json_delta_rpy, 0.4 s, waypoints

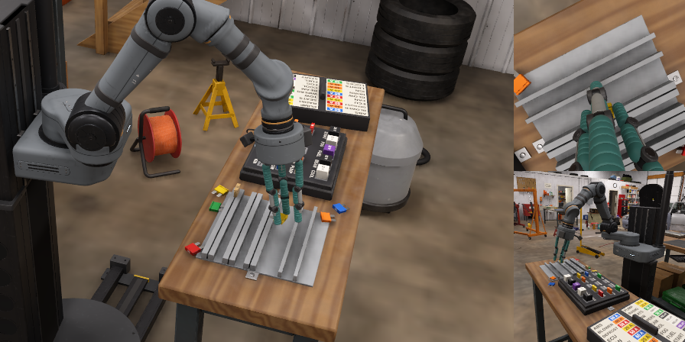R 561 -133 69, 23 -13 -97, 11 -98 16, 35. Base. Camera 499 -1274 927, -1 83 -55, 99 8 11

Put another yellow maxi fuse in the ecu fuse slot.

{"arm": {"position": {"x": -15.5, "y": 73.5, "z": 17.1}, "rotation": {"roll": -8.6, "pitch": -3.2, "yaw": -34.5}, "grip": 0.25}, "base": {"forward": 0.0, "left": 0.1, "turn_left": 0.0}}
